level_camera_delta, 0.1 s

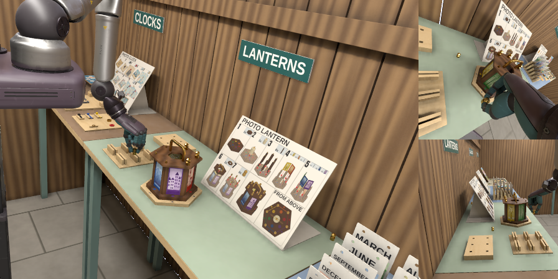R -183 534 1133, 5 100 -1, 99 -5 -12, 2, tips 15 33 124, 16 56 125, 6 44 68, -9 40 60, -20 37 57. Base. Camera 646, 6 37 93, 99 -16 0

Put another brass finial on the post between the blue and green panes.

R530449476501503500498t501513496i502488495m500500500r500500499l501500500 B500500500
